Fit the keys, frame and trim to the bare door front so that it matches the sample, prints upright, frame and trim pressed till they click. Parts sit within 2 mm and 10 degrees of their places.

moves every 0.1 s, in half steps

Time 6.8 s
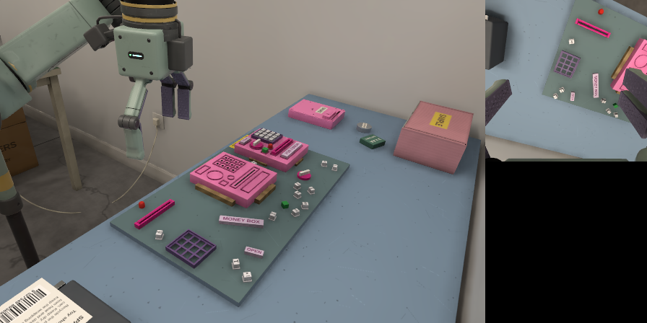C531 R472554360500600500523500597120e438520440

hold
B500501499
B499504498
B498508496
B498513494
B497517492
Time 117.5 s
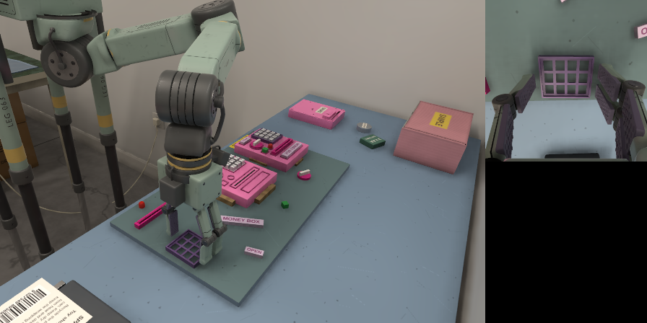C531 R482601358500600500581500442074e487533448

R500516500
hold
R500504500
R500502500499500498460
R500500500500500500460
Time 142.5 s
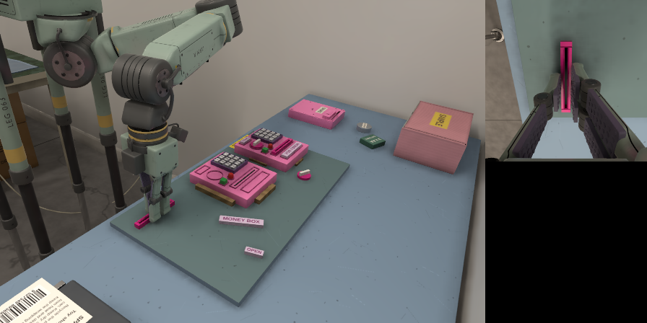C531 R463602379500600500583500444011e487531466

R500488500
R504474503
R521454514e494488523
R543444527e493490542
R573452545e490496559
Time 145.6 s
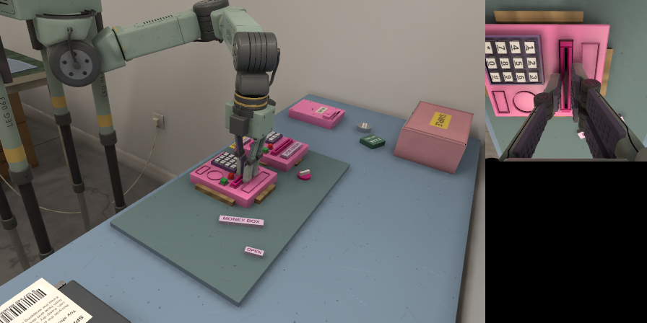C531 R506596406501600500583499444011e482537493

R500508500
R500500500
R500496500
hold
hold
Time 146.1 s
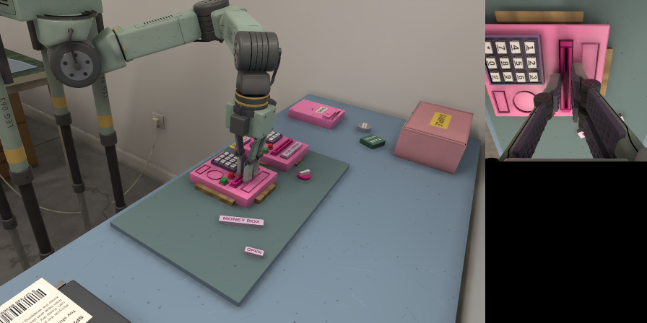C531 R506596406500600500583500444011e482536493

hold
R500500500
R500504500500500500510
R500504500500500500505
hold
R500500500
R500498500
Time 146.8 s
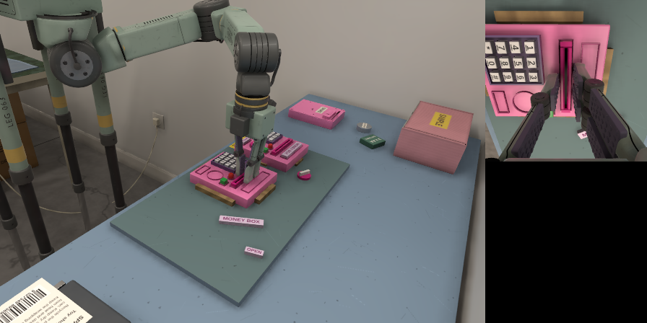C531 R506596406500600500583500444016e482536493

R500488500
R500476496500502500503
R501472477500518500500
R503474449500538500500
R506486416500560500500
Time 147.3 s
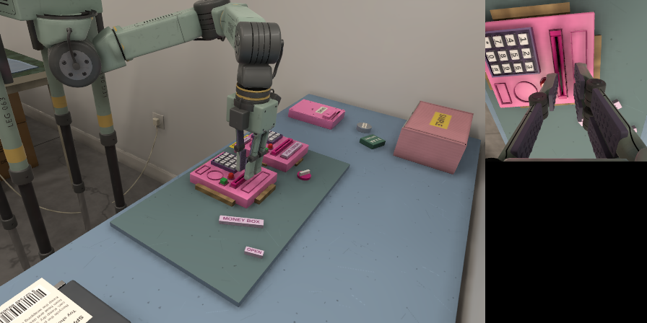C531 R506592403500600500578500437019e483535489

R509496392500580500500
R509502375500592500500
R508502369500596500500
R508502374499592498500
R508502385499586498500
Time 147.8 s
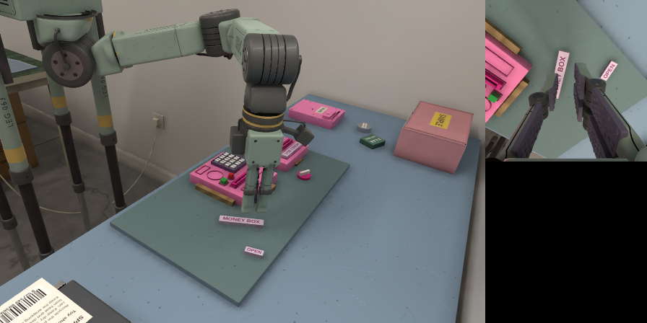C531 R508591370499600501506501400019e489539458

R506504416499564498500
R504506444499542498500
R504506469497524499500
hold
hold
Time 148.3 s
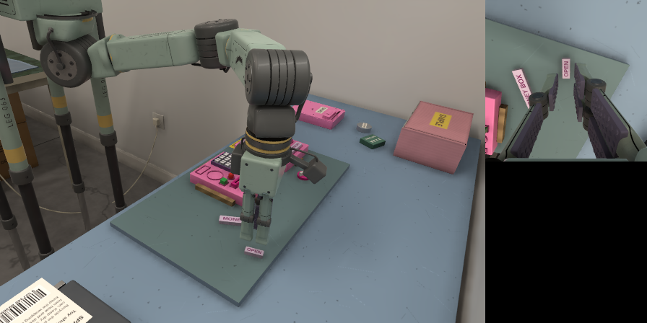C531 R509592357499600500471500404019e488541444

hold
R500522500
R500544500
R498550501
R500538500
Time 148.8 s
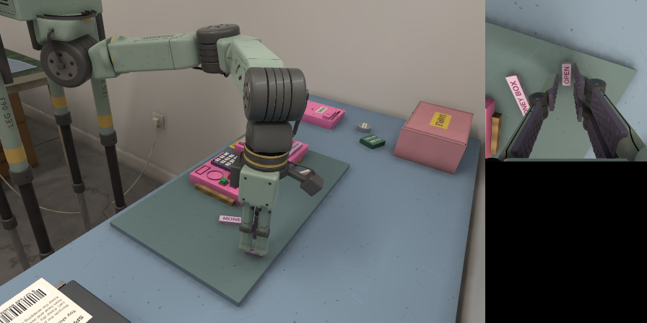C531 R509598357500600500471500404019e489544445

R500524500
R500516500
R500508500
R500504500
hold
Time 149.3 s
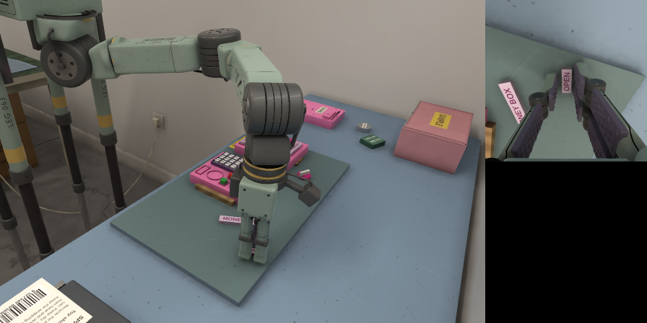C531 R509602357500600500471500404019e489546445

R500500500500500500481
hold
hold
hold
hold
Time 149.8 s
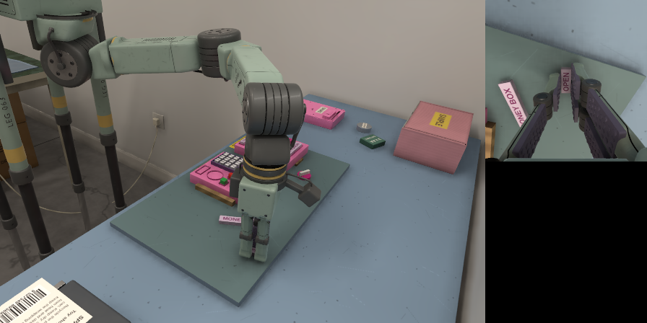C531 R509602357500600500471500404012e489546445

hold
hold
hold
hold
hold
R500488500
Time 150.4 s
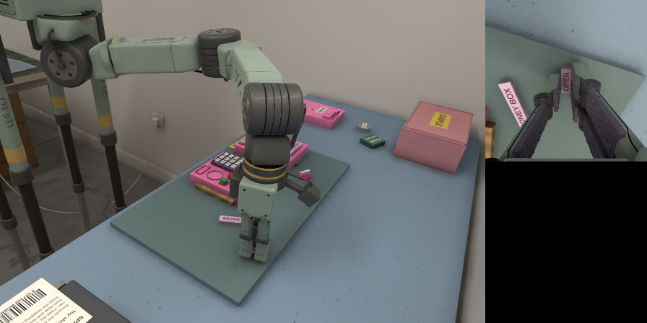C531 R509602357500600500471500404011e489546445

R497474504500502500500e499492503
R490456516500516500500e500488518
R483446536500534500500
R472450560500558500500
R464466578502576499500
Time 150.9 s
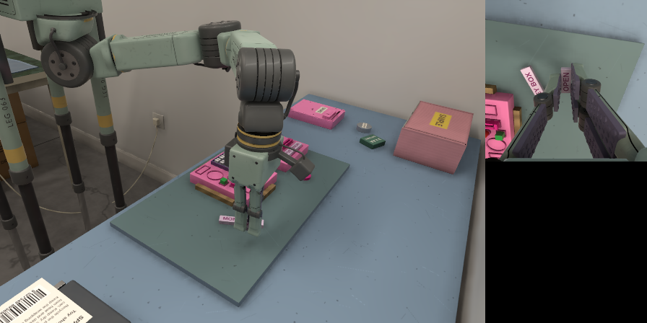C531 R506592364500600499450500414011e489542452

R456486588503588501500
R453496592501590502500
R454502594501592502500
R454500594501594502500
R453500595504594503500e481496593
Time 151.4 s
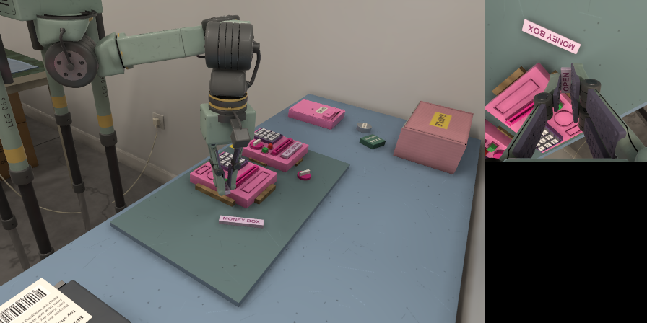C531 R494590388501600499403501478011e488544477

R454502594504592503500e476494592
R456502588503588501500e475506585
R460502579501582502500e468494582
R469508561501562502500e472490562
R479516542501542502500e481502542
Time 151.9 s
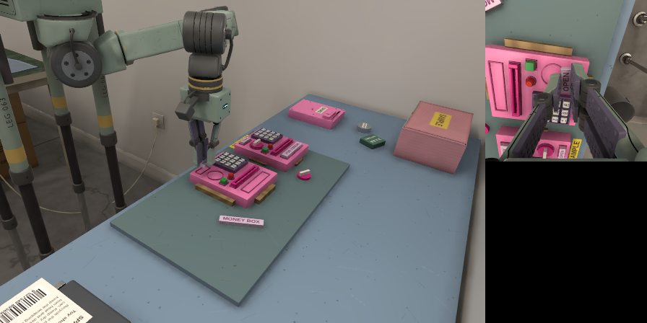C531 R484590409501600500412501548011e481542498

R489522522501522502500
R497524508
R500516500
hold
hold
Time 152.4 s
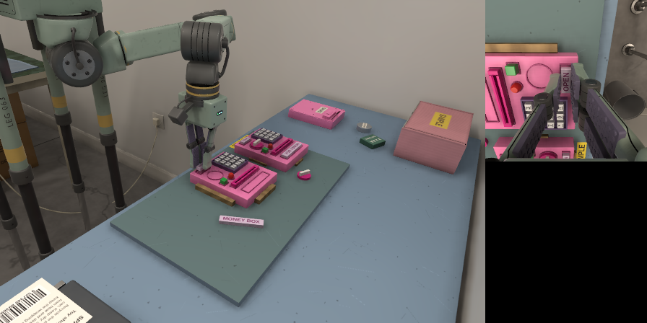C531 R482594411500600500417500556011e480544501

hold
R500502500
R500506500
R500508500
R500508500
R500510500
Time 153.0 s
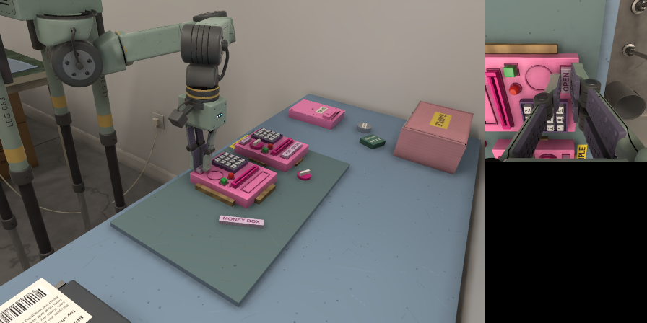C531 R482596411500600500417500556011e480545501

R500514500
R500516500
R500520500
R500524500
R500528500
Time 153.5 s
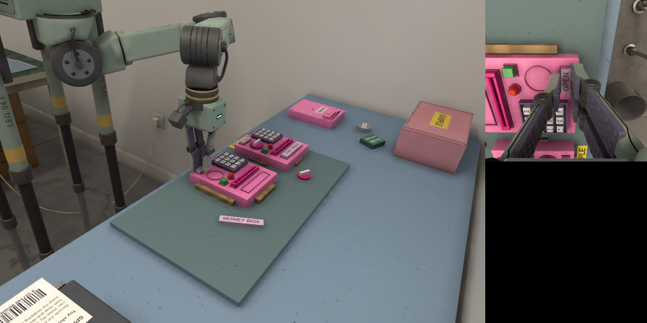C531 R482596411501600500417501556011e480545501

R500528500
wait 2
R500518500
R500508500
R500502500
R500496500
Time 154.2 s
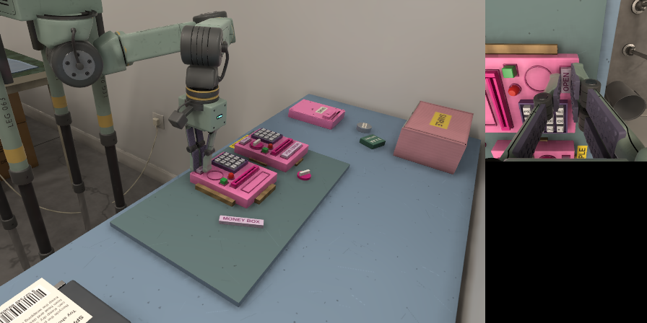C531 R482596411500600500417500556011e480545501

hold
hold
hold
R500502500
R500504500500500500510
R500504500500500500505
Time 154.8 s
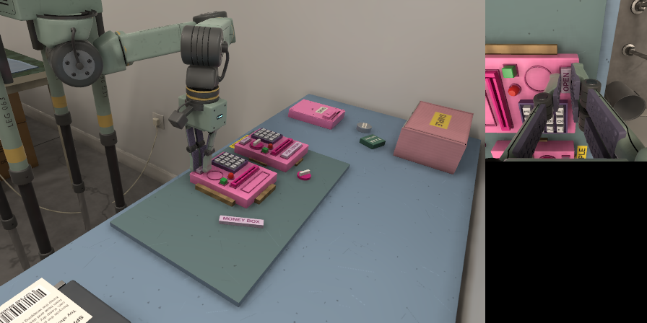C531 R482596411500600500417500556013e480545501

hold
hold
R500498500
R500488500
R503476496500498500540
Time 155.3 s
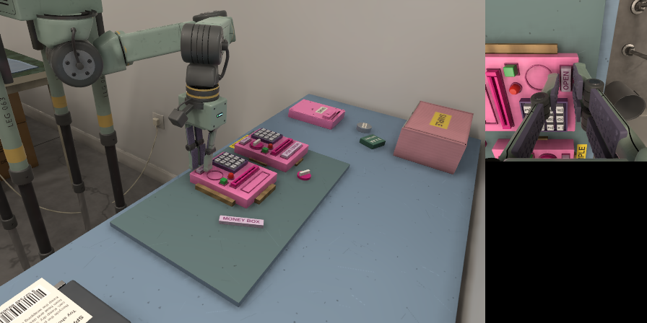C531 R482596411500600500417500556016e480545501

R515472476500490500540
R533474451500480500540
R552486419500466500540
R564496399500456500540
R571500386500452500540
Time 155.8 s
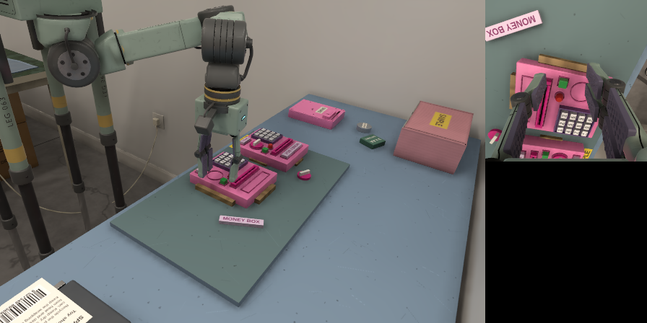C531 R494591394499600500405499532053e485540486

R568502392499454498540
R553508416499464498536
R537514445499476498500
R519514472499488498500
R508506489
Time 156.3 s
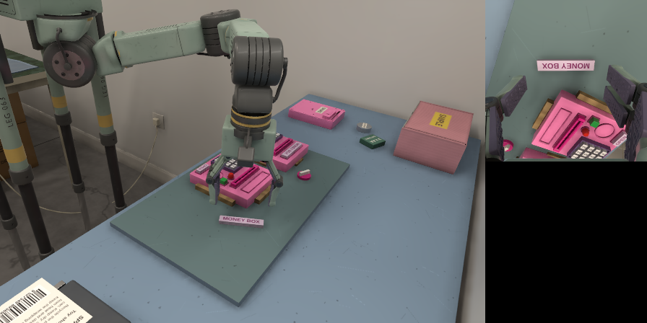C531 R504593378499600501400499509092e489539466

hold
R500500500499500498500
hold
R501504502
R501522502
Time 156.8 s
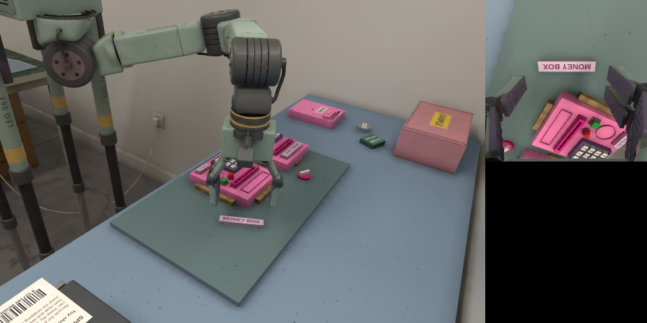C531 R504593378500600500400500509093e489539466

R498544501
R498548501
R500538500
R500524500
R499516498
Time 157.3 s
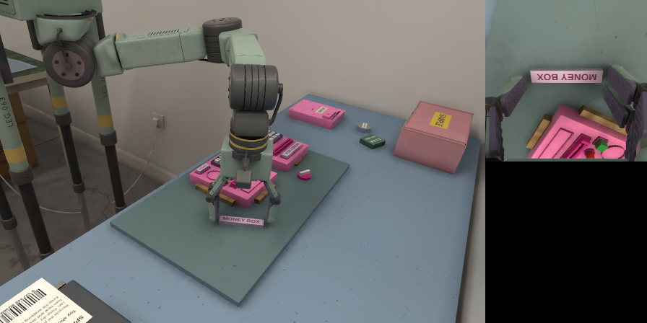C531 R504603378500600500400500509093e490544467

hold
R500504500
R500502500500500500460
R500500500500500500460
R500500500500500500460
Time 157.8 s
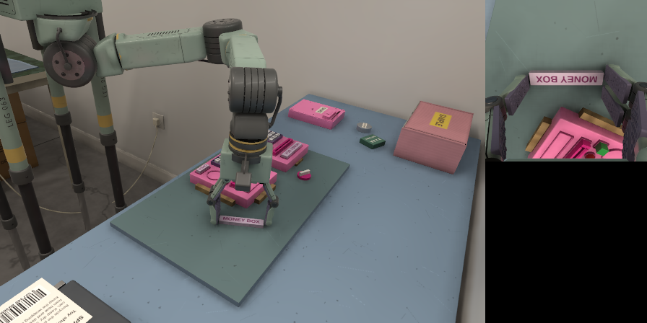C531 R504604377500600500400500509087e490544467

R500500500500500500460
R500500500500500500490
R500500500500500500490
R500500500500500500490
hold
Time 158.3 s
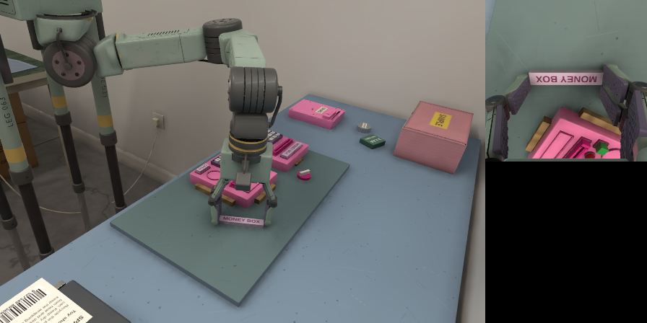C531 R504603377500600500400500509083e490544467

hold
hold
R500488500
R500474500
R500458500
R501448502500502500500
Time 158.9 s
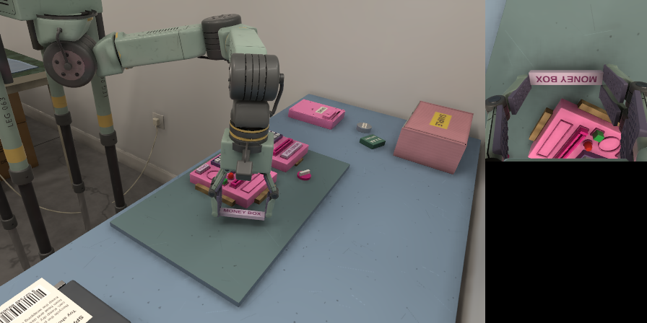C531 R504599377500600500400500509083e489542467

R502454508500518500500
R506464515500538500500
R509482527500564500500
R513494534500584500500
R514500540500596500500
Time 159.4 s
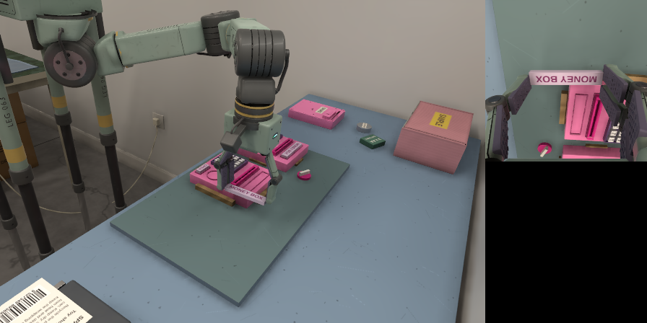C531 R506591383500600500418500557083e489540471

R515500542501602502500
R515500542501602502500
R515500542502604499500
R513500543502606499500e497524533
R512500541500604500500e493508535
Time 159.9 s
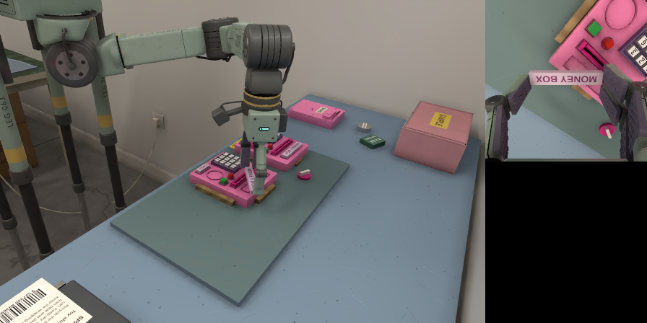C531 R510591394500600500496500600083e488545480

R513502538500596500500e489486535
R513502534500588500500
R509508527500568500500
R507514517501544502500
R503520510502524499500
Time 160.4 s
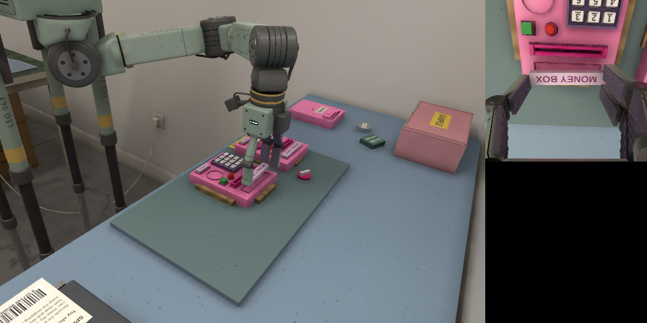C531 R512593401500600500553500585083e486545487

R500522504
R500516500500502500500
hold
hold
hold
R500502500
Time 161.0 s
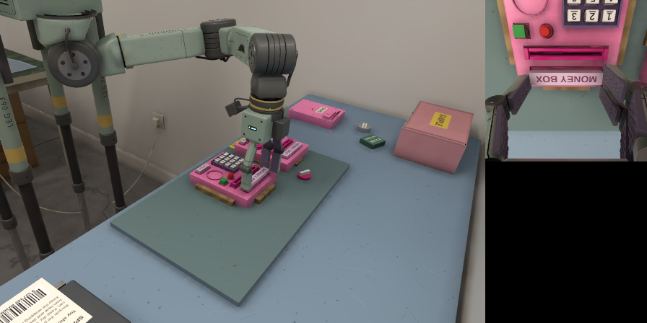C531 R512596402500600500556500583083e486547487

R500506500
R500508500
R500508500
R500510500
R500514500500502500500
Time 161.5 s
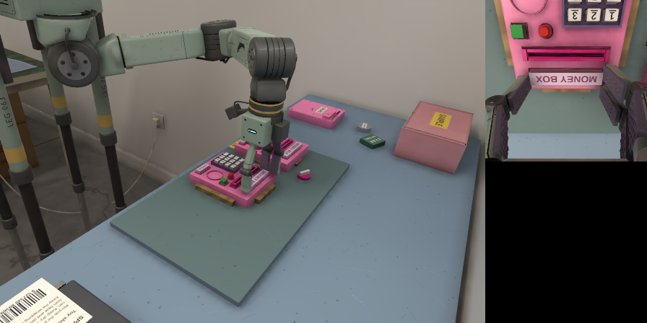C531 R512597402500600500556500583083e486548487

R500516500
R500522500
R500526500
R500528500
hold
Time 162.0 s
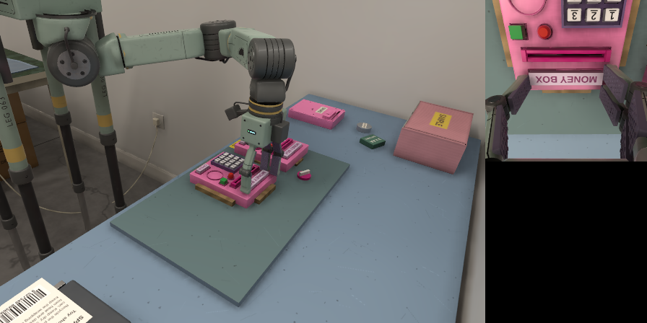C531 R512598402500600500557500582083e486548487

hold
hold
R500516500
R500508500
R500502500
R500496500
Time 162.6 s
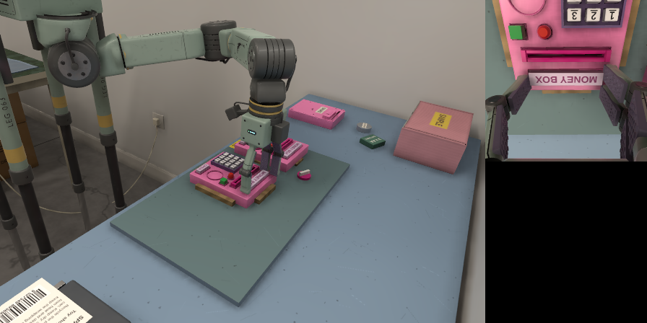C531 R512598402500600500557500582083e486548487

hold
hold
hold
R500502500
R500504500500500500510
R500502500500500500505
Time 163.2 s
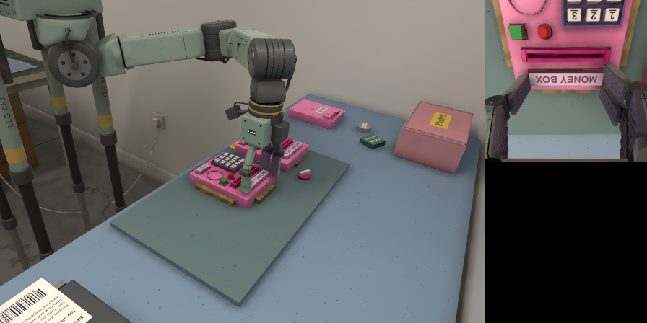C531 R512598402500600500557500582085e486548488

hold
hold
R500498500
R500484500
R501468502500496500460
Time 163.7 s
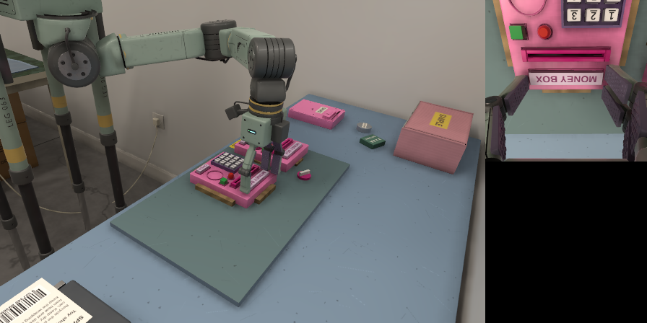C531 R512597402500600500557500582088e486547487

R514464509500484500460
R530472518500466500460
R550486530500446500460
R562496537500430500460
R572500543500418500460
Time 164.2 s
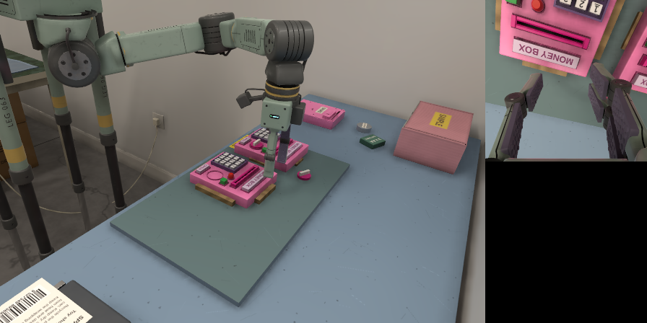C531 R521591407500600500524500597052e485543489

R575500544500414500462
R570500543500418500500
R566500540499424498500
R549500529501444497500
R533500521502462499500
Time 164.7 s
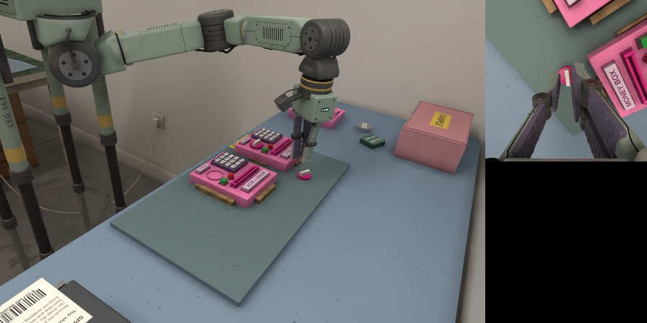C531 R538591418500600500457500590014e485542489

R516498510502482499500
hold
R500500500499500498500
hold
R500500500
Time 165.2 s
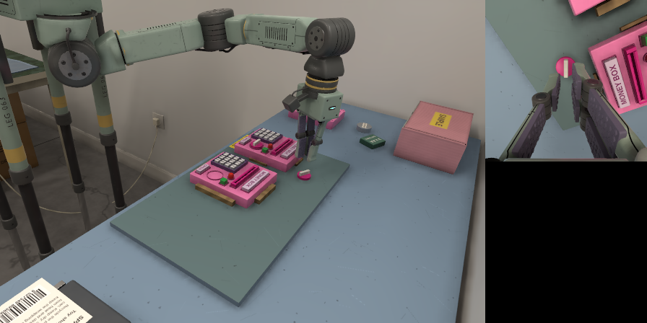C531 R541591419500600500450500586014e485542489

R499504498
R499522498
R500542500
R501546502
R500538500
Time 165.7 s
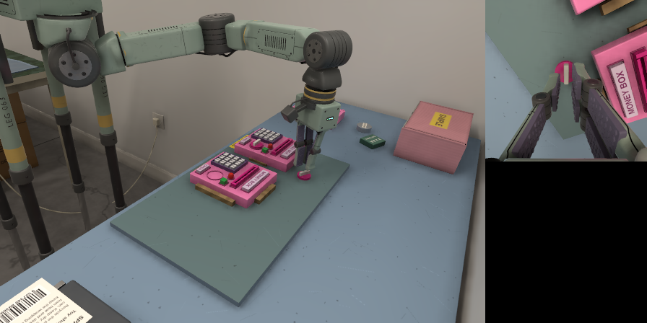C531 R541597419500600500450500587014e485545490

R500524500
R500516500
hold
R500504500
R500502500
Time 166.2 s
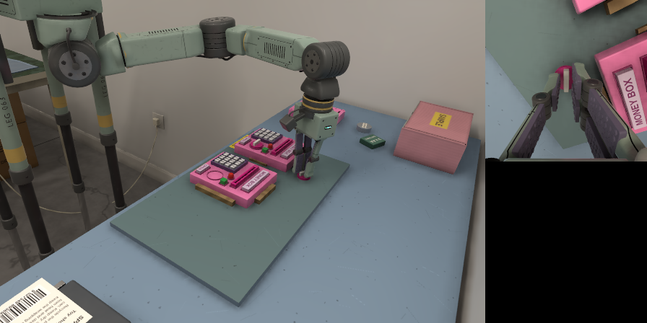C531 R541601419500600500450500587014e485547490

R500502500500500500486
hold
hold
hold
hold
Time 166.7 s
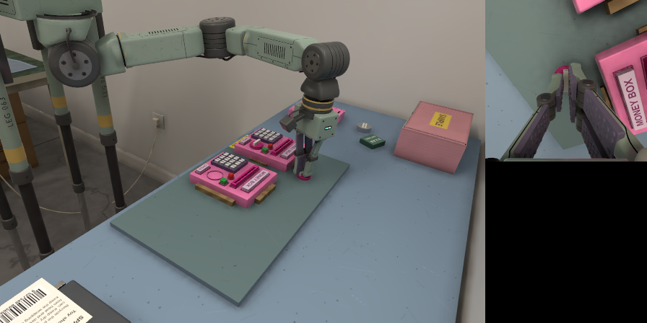C531 R541601419500600500450500586006e485547490

hold
hold
hold
hold
hold
R500486500
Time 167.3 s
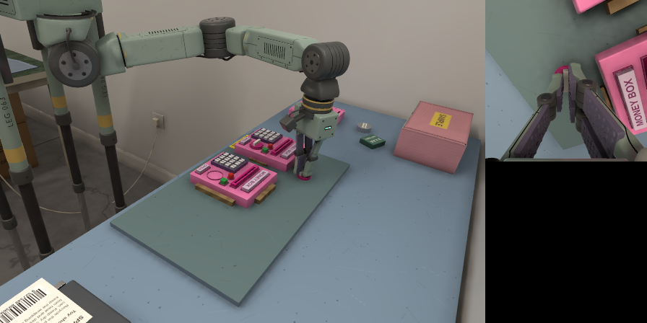C531 R541601419500600500450500587006e485547490

R500470500
R500452500
R497446499
R479456495501494502500
R459470490501490502500
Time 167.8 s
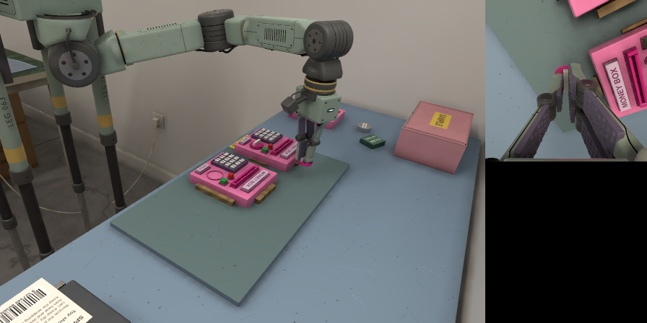C531 R539591418500600500449500586005e485542490

R431484484500484500500
R413494480500478500500
R399500476500474500500
R395500476499474503500
R389500474499472503500
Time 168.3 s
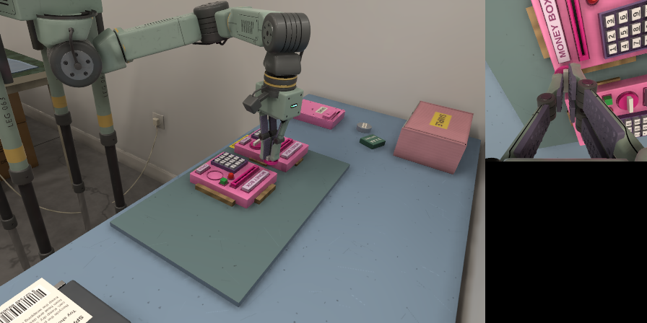C531 R517589413501600500433501574005e481538496

R392500475499472503500
R398502474501474502500
R409502478501478502500
R428506483499482503500
R451514489498488501500
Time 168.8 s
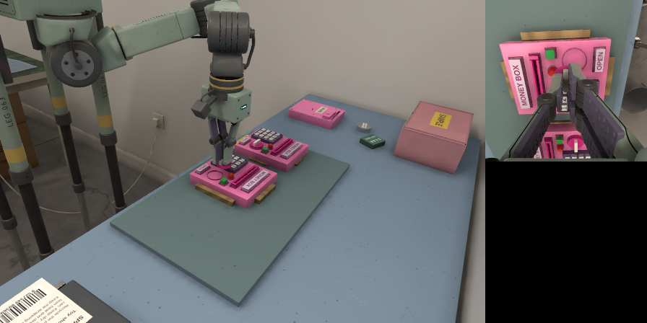C531 R492589407501600501419500559005e480534497

R477522494
R492522497501498502500
R499514498
hold
hold
